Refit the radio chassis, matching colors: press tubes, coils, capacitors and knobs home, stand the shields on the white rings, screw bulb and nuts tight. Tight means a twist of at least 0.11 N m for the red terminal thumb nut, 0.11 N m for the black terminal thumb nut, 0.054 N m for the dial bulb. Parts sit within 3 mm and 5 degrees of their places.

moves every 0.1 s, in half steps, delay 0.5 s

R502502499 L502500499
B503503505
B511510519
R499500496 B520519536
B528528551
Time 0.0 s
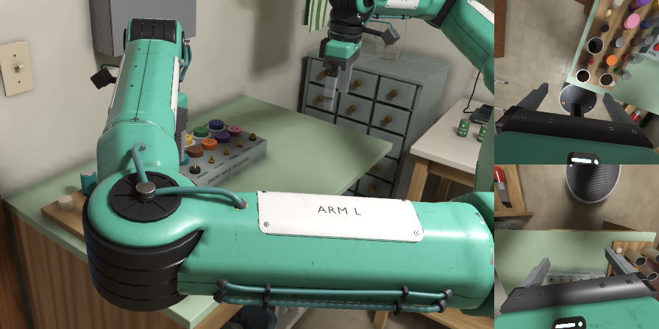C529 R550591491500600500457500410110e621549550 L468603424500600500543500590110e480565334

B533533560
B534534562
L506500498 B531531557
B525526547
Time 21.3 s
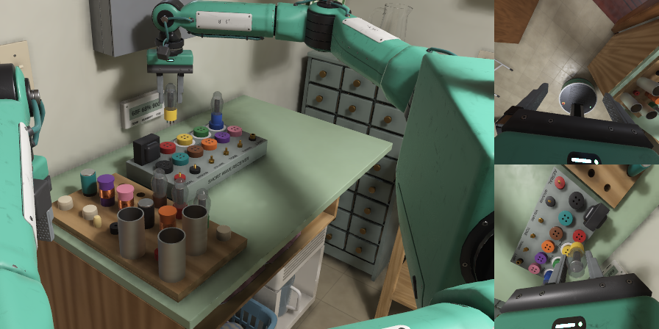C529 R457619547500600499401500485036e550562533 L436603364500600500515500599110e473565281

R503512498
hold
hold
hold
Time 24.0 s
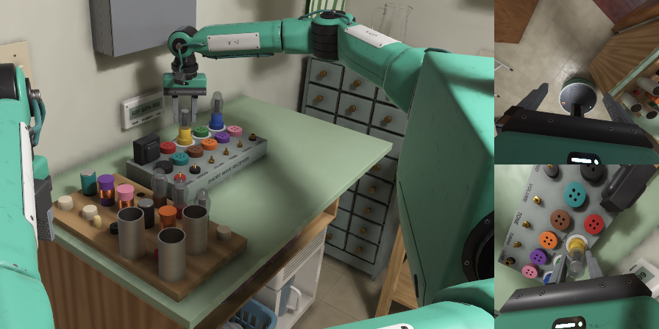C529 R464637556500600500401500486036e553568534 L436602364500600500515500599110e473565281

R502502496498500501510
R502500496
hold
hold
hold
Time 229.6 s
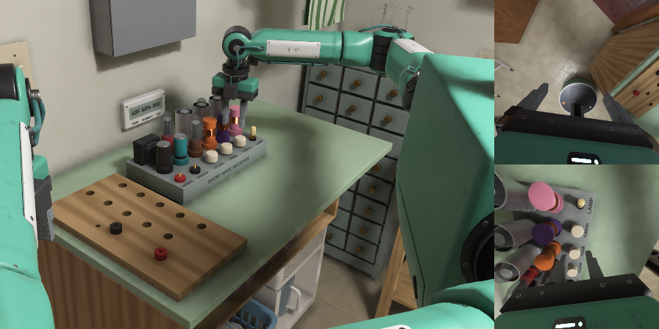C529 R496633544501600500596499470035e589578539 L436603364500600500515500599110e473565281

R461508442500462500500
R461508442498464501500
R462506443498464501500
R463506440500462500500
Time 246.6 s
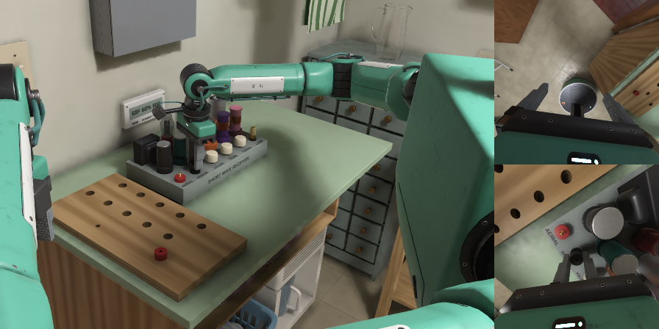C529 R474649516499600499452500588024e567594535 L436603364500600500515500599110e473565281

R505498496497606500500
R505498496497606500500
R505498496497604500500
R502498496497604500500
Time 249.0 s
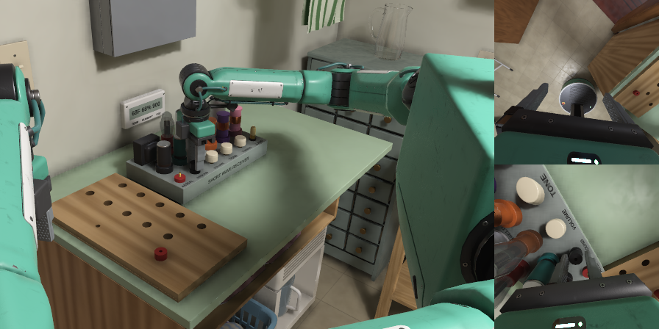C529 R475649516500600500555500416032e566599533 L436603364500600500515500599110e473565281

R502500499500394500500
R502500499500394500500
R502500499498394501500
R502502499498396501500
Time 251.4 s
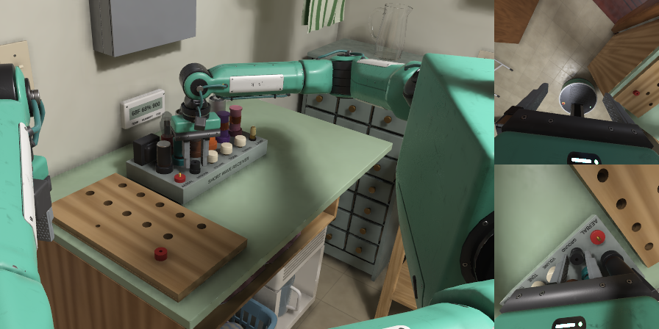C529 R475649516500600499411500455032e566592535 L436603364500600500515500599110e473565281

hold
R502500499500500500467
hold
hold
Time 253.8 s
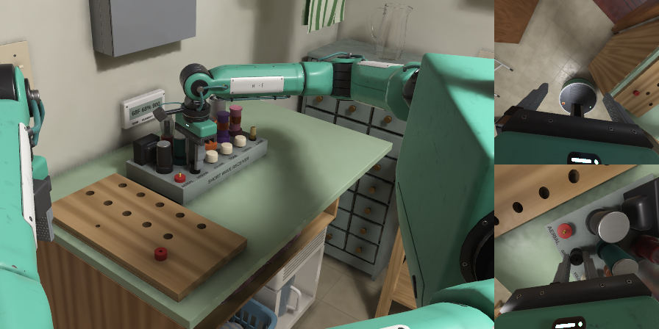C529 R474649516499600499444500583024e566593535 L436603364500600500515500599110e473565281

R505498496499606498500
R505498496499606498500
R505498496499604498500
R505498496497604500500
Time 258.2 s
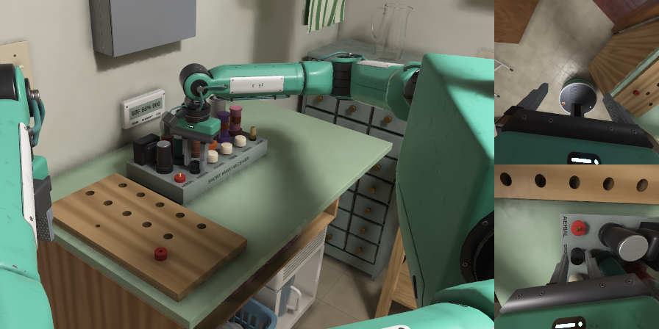C529 R475649516500600499405500531032e566593535 L436603364500600500515500599110e473565281

R502500499500394500500
R502500499500394500500
R502500499501412502500
R503500498501452502500
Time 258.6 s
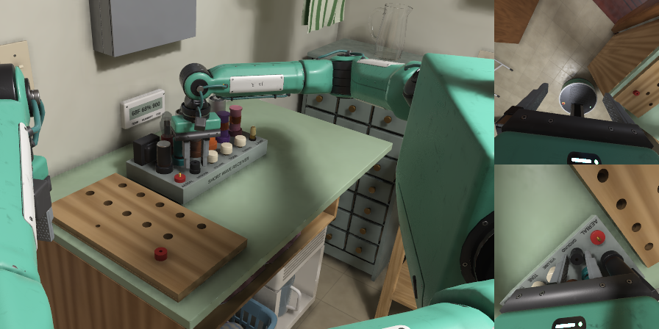C529 R475649516500600499410500456032e566592535 L436603364500600500515500599110e473565281

R503500498500486500500
hold
R502502499500500500467
hold
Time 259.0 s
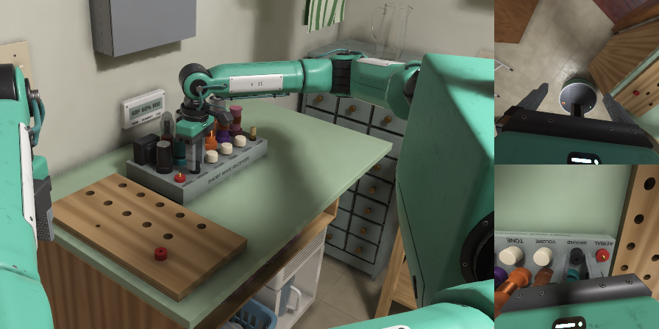C529 R475649516501600499467499406032e566591535 L436603364500600500515500599110e473565281

R502500499
hold
R500500497500516500500
R500500497500556500500
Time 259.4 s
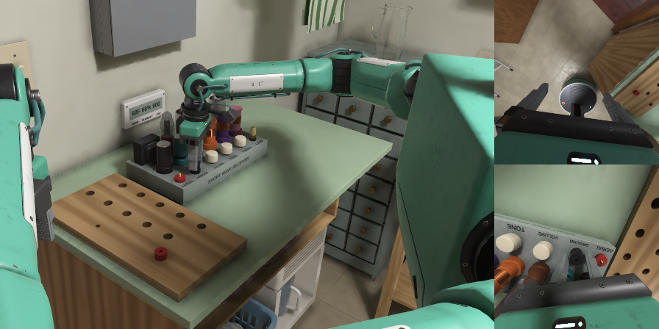C529 R475649516501600499480499402032e566591535 L436603364500600500515500599110e473565281

R500500497500590500500
R502500499500602500500
R502500499500602500500
R502500499500604500500
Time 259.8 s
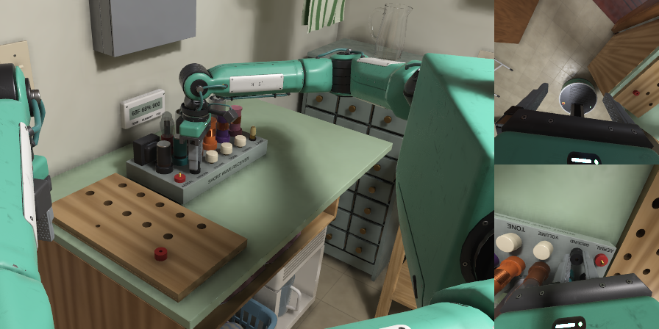C529 R475649516501600499478500402024e566591535 L436603364500600500515500599110e473565281

R502500499500604500500e497498500
R502500499500604500500
R502500499499602498500
R503500498499604498500
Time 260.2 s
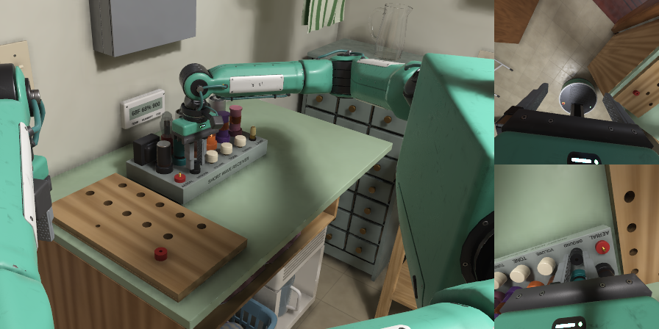C529 R475649516500600499424500435024e566592535 L436603364500600500515500599110e473565281

R504500499500604497500
R504500499500602497500
R504500499499602498500
R504500499499604498500
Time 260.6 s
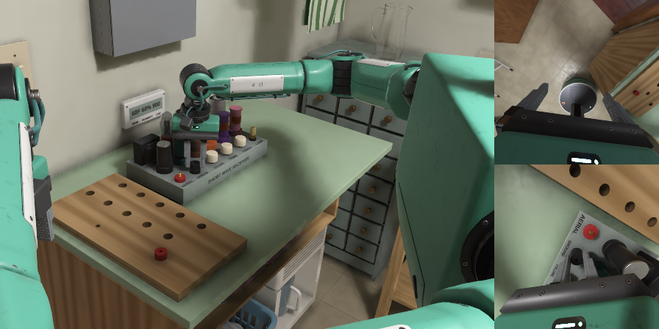C529 R474649516500600499400500507024e566592535 L436603364500600500515500599110e473565281

R504500499500604497500
R506498498499602498500
R505498496499604498500
R505498496499604498500
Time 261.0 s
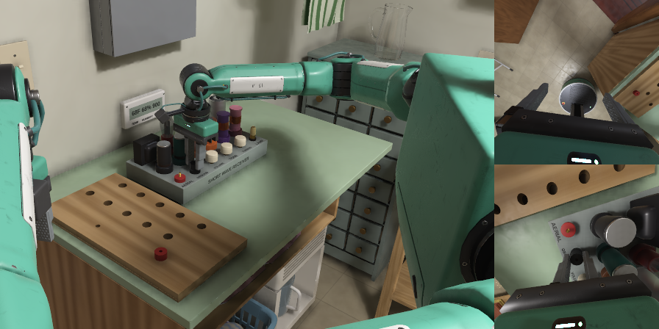C529 R474649516499600499433500574024e566593535 L436603364500600500515500599110e473565281

R505498496499604498500
R505498496499604498500
R505498496499602498500
R505498496499602498500
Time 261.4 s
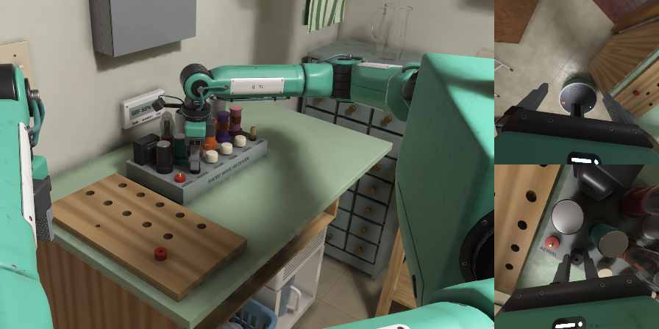C529 R474649516499600500504500600024e567594534 L436603364500600500515500599110e473565281

R505498496497604500500
R503498495497604500500
R503498495499588498500
R503498495499548498500
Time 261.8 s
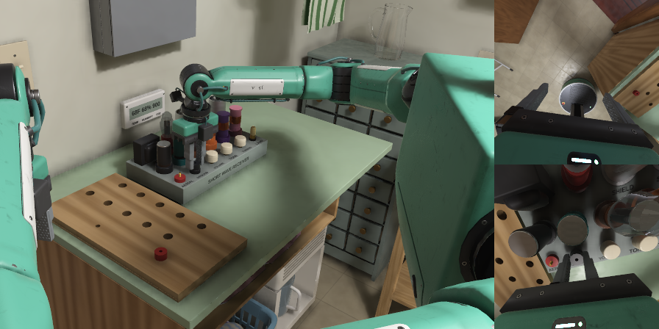C529 R474649516499600500573500568024e567596534 L436603365500600500515500599110e473565281

hold
hold
R503500498
R502500499499500498510
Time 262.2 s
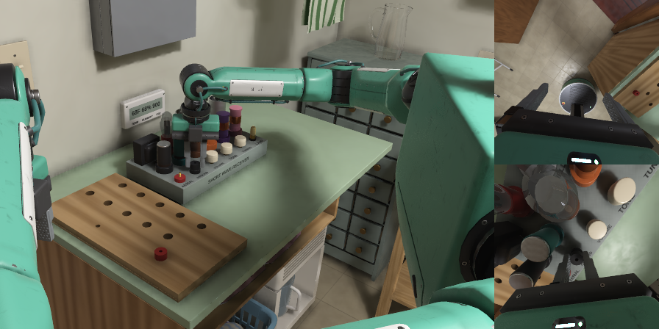C529 R475649516500600500600500499024e567598533 L436603365500600500515500599110e473565281

hold
hold
hold
hold
hold
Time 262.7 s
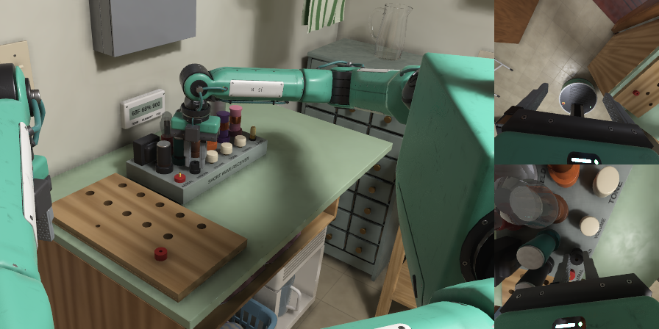C529 R475649516500600500599500487024e566598533 L436603364500600500515500599110e473565281

R502478493
R500458484
R495456453e482492499
R492466422500498500500
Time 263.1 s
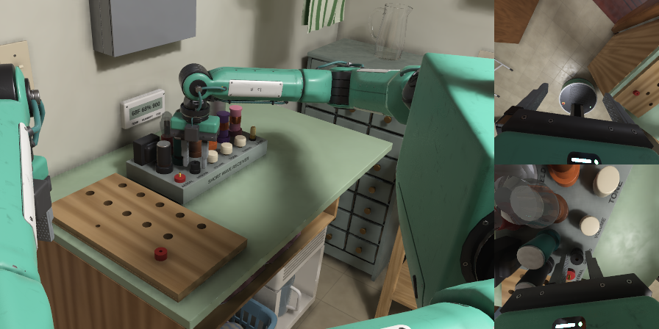C529 R474649516501600500599499487034e566598533 L436603364500600500515500599110e473565281

R492480422500484500500
R491494438500470500500
R494500448500462500500
R496502450498462501500
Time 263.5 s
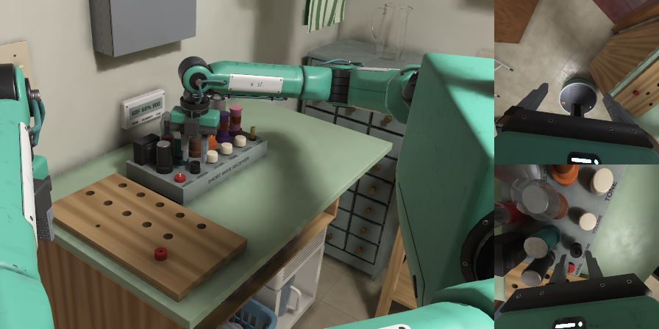C529 R474644514501600500599499486034e565597533 L436603364500600500515500599110e473565281

R495502453498462501500
R495504453500462500500
R495504453500462500500
R494504451500462500500
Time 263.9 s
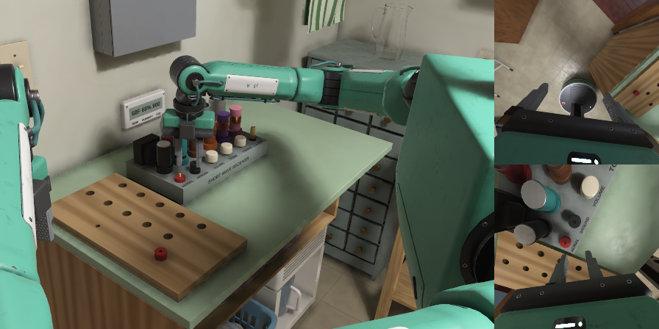C529 R472640499501600500600499502034e559599531 L436603364500600500515500599110e473565281

R495504453501462502500
R495504453501462502500
R495502453500464500500
R494504451500462500500
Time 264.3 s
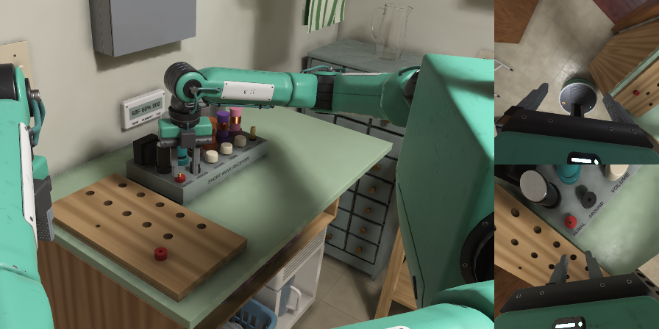C529 R471640489500600500595500530034e554601529 L436603364500600500515500599110e473565281

R494504451500462500500
R495504453498462501500
R495502453498464501500
R495504453500464500500
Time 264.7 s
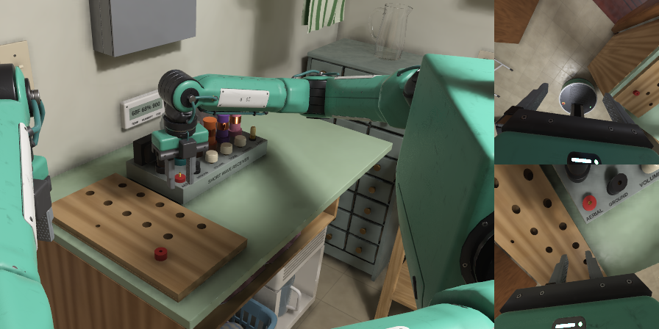C529 R469641478500600501583500556034e549603526 L436603364500600500515500599110e473565281

R497504451500462500500
R495504453500462500500
R495506453500462500500
R496508450498464501500
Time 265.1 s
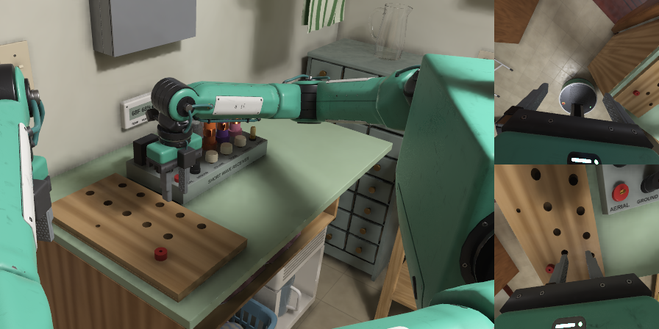C529 R468642468500600500564500577034e543605522 L436603364500600500515500599110e473565281

R493514439498476501500
R492520432501488502500
R494530441
R496536457500498500500
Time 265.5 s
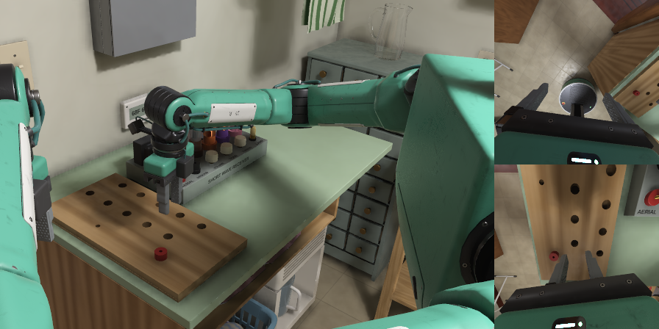C529 R466642458500600500539500592034e536606518 L436603364500600500515500599110e473565281

R499532480
R501526494
R503514500
hold
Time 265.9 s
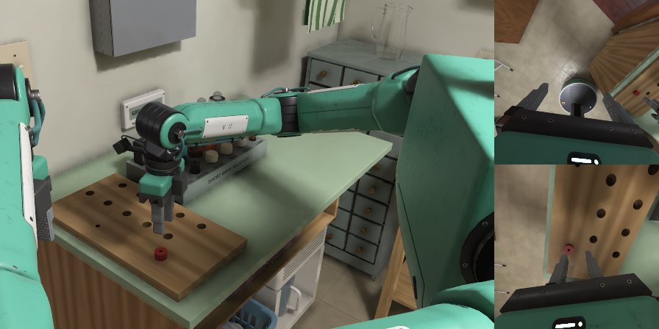C529 R465646445499600500524500597034e529609512 L436603364500600500515500599110e473565281

hold
hold
R500518500
R500534500
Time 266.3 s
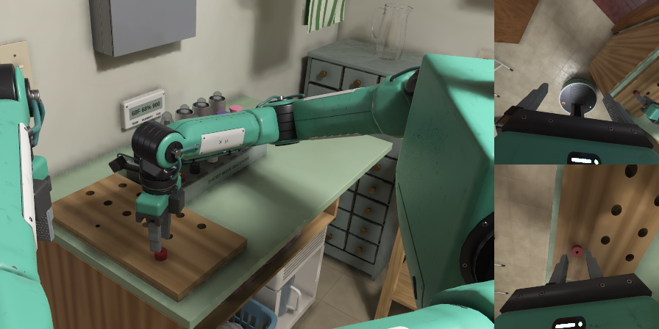C529 R464652441499600500524500597034e527613508 L436603364500600500515500599110e473565281

R502536499
R502526499
R503514500
hold
hold
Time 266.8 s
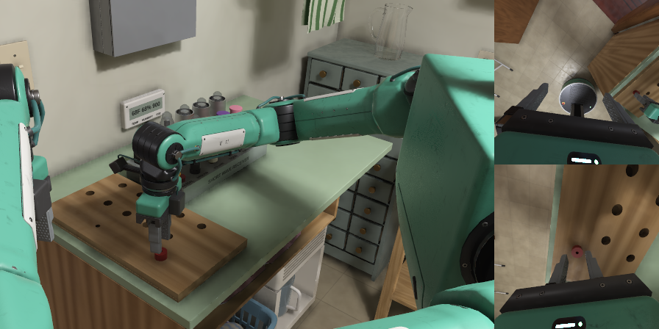C529 R464653441499600500524500597034e528613508 L436603364500600500515500599110e473565281

hold
R502500499500500500465
hold
hold
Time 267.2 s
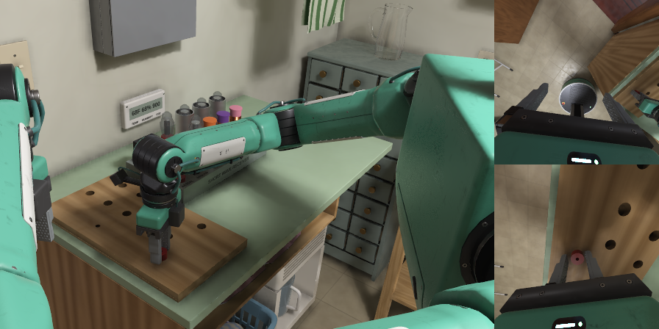C529 R464659441499600500524500597034e529615507 L436603364500600500515500599110e473565281

hold
hold
hold
R503480500
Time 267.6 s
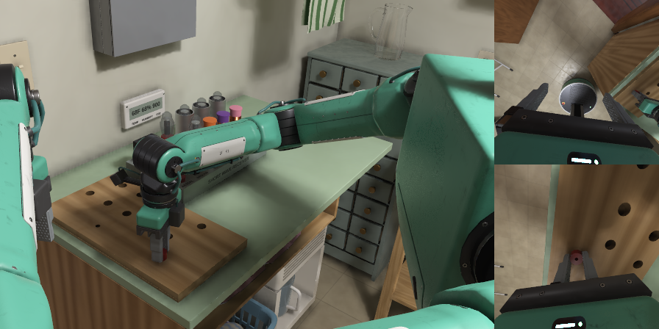C529 R464659441499600500524500597023e529615507 L436603364500600500515500599110e473565281

R502456503
R502438522
R504432543
R504442563500492500500
R506460575500482500500
R506476575500474500500
R505484573500468500500
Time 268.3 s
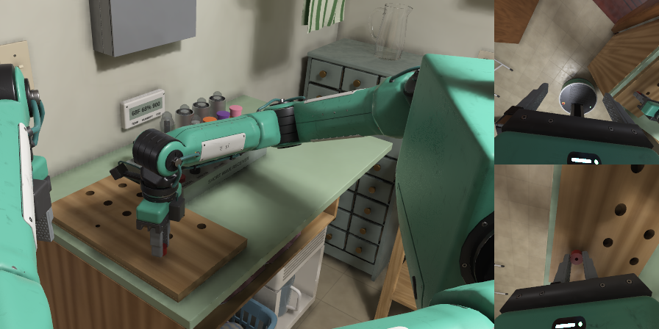C529 R464654441499600500524500597023e528614508 L436603364500600500515500599110e473565281

R503488572500464500500
R503490572500464500500
R506490572500464500500
R506490572500464500500
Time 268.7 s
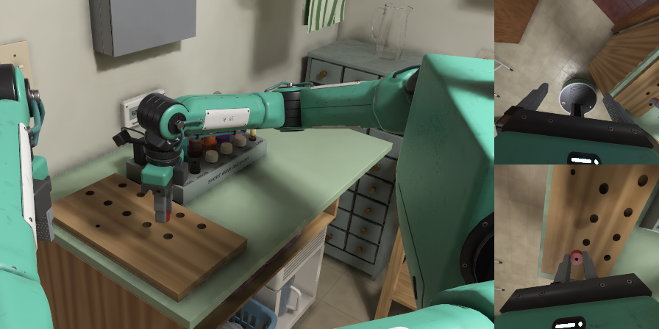C529 R465642453499600500518500598023e532606516 L436603364500600500515500599110e473565281

R505490570500464500500
R505492570500464500500
R505494570500464500500
R506496572500466500500
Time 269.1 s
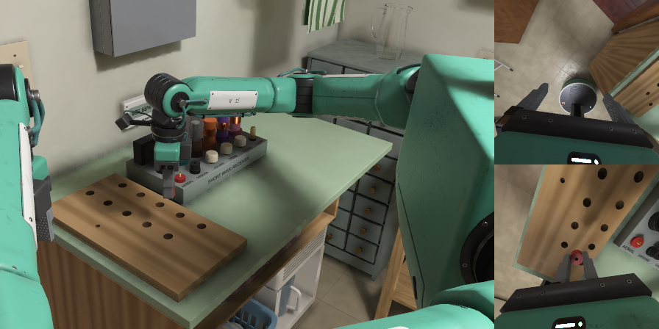C529 R465639469499600499492501600023e540600523 L436603364500600500515500599110e473565281

R504502576500476500500
R505512573501488502500
R506528552
R504538527
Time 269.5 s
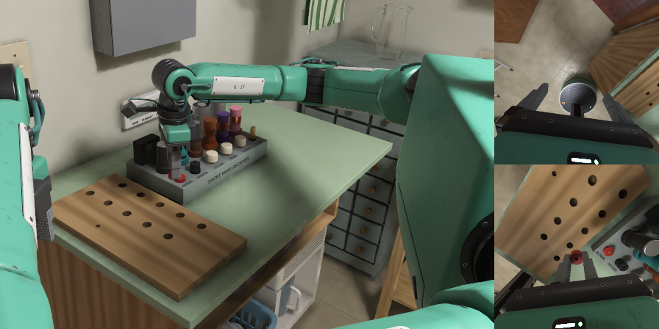C529 R466637485500600499465501594023e548595528 L436603364500600500515500599110e473565281

R502534509
R500524500
R500512497
R503504498
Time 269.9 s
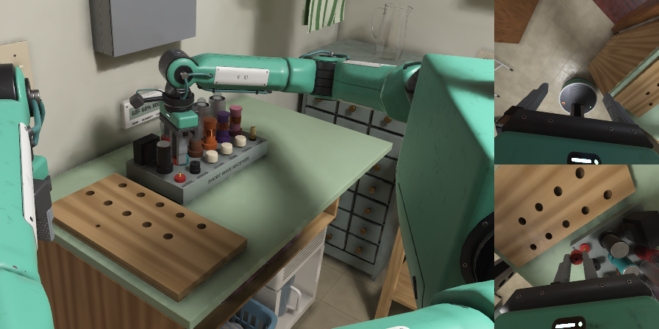C529 R466637501500600498449501586023e555592532 L436603364500600500515500599110e473565281

hold
hold
R502506499
R502512499
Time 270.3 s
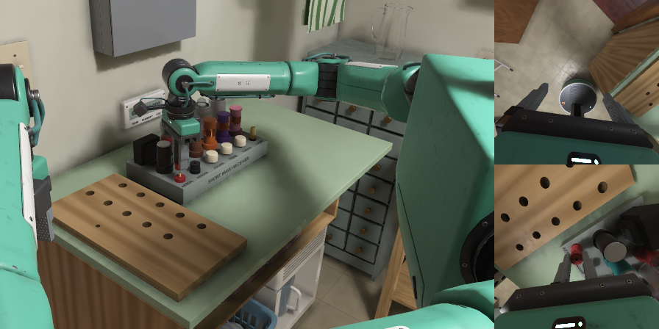C529 R466644505500600499449501586023e556593532 L436603364500600500515500599110e473565281

hold
R502504499
hold
hold
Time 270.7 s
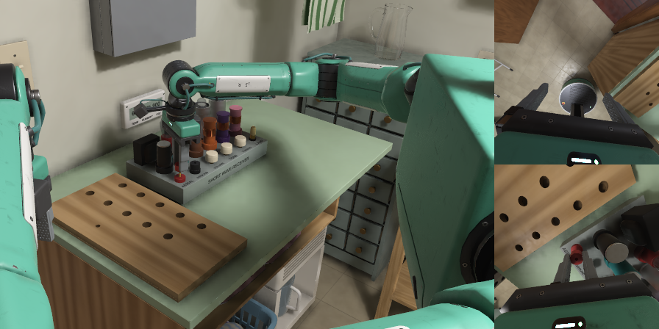C529 R467644505500600499449501586023e556594532 L436603364500600500515500599110e473565281

hold
R500506497500498497500
R500512497
R502514499
R503516498
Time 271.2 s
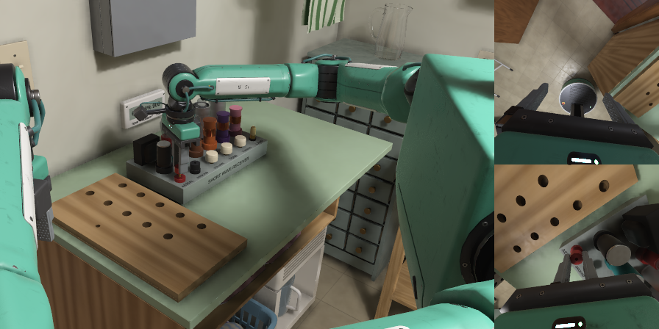C529 R466646505500600499449501586023e556594532 L436603364500600500515500599110e473565281

hold
hold
hold
R502504499500542500500
R502504499500584500500
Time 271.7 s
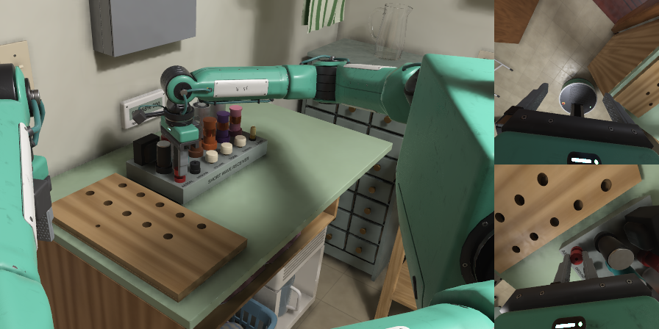C529 R466648505501600499448501585023e556595531 L436603364500600500515500599110e473565281

R502504499500598500500
R502504499500602500500
R502504499500602500500
R502502499500600500500
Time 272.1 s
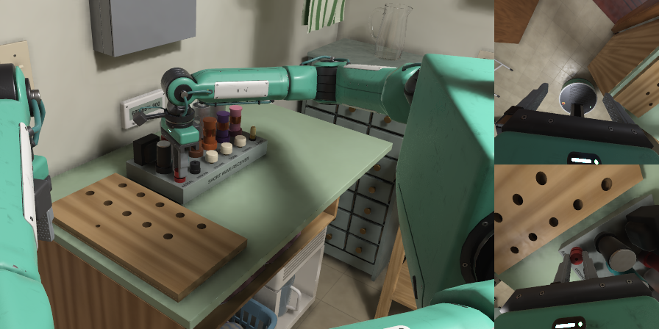C529 R466649505501600499451501587023e556595531 L436603364500600500515500599110e473565281

R502502499499602498500
R502502499499602498500
R502502499500602500500
R502502499500602500500
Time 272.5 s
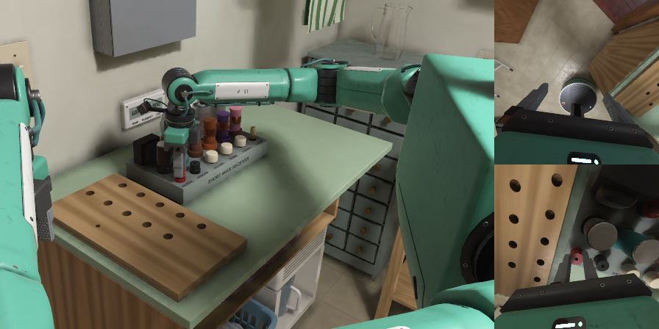C529 R466649505500600499522501598023e556597531 L436603364500600500515500599110e473565281

R502502499499600498500
R502502499499600498500
R502502499499600498500e498504497
R502502499499600498500
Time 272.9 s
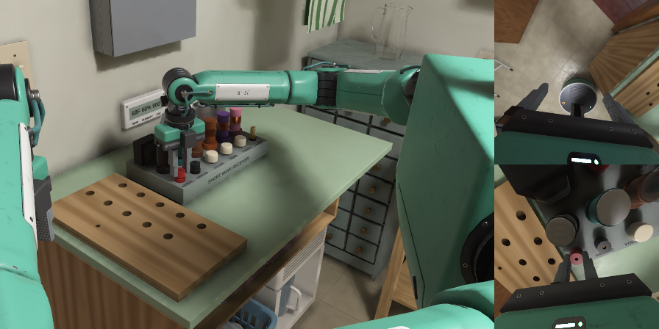C529 R466649505500600499583501556023e557599531 L436603364500600500515500599110e473565281

R502502499499600498500
R502502499499594498500
R502502499499560498500
hold
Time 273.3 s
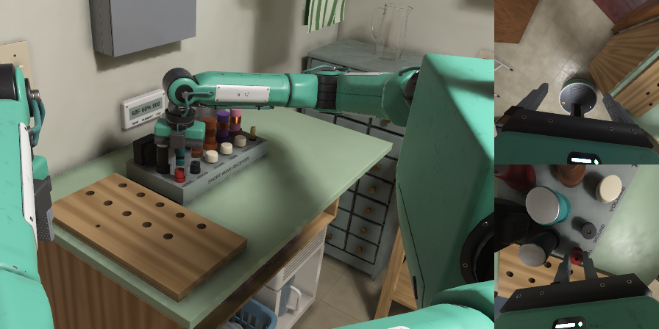C529 R466649505499600499599501484023e557601530 L436603364500600500515500599110e473565281

hold
hold
R502502499500500500510
hold
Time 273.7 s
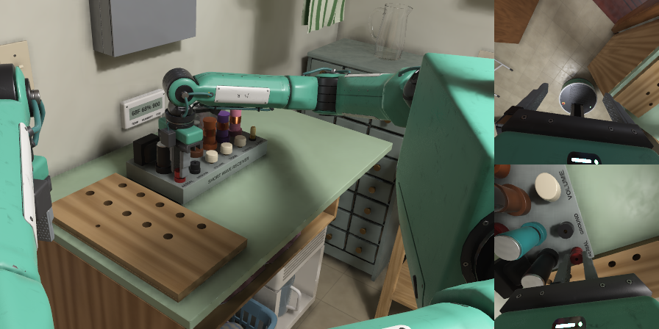C529 R466649505499600500565500424023e557602529 L436603364500600500515500599110e473565281

hold
hold
R503500498500476500500
R503500498500434500500
R502500499500406500500
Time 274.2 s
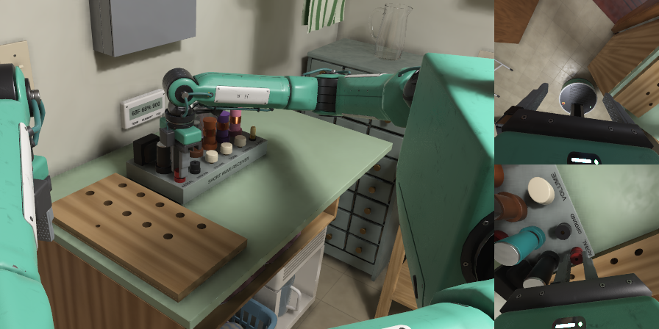C529 R466649505499600500563500422024e557602529 L436603364500600500515500599110e473565281

R503500500500398500500
R503500500500396500500
R502500499500396500500
R502500499500396503500
